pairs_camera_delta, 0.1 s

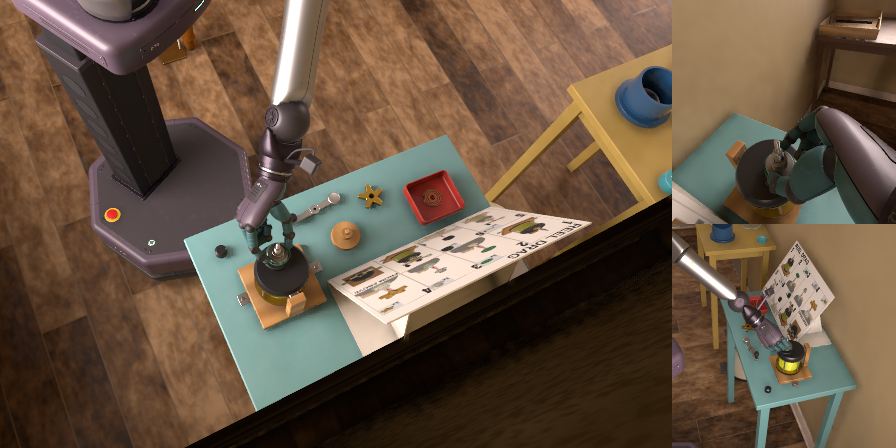R -108 47 981, 27 77 58, -80 51 -31, 19, tips 15 23 124, 15 71 126, 7 44 74, -10 40 66, -22 39 60. Base. Camera 1891, 12 -35 -93

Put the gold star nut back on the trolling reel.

position x=+2 y=-4 z=-9 grip=-1 thumb thumb_x=+0 thumb_y=+0 thumb_z=+0 index index_x=+0 index_y=+0 index_z=+0 middle middle_x=+0 middle_y=+0 middle_z=+0 ring ring_x=+0 ring_y=+0 ring_z=+0 little little_x=+1 little_y=+0 little_z=-1 | base forward=+0 left=+0 turn_left=+0.0
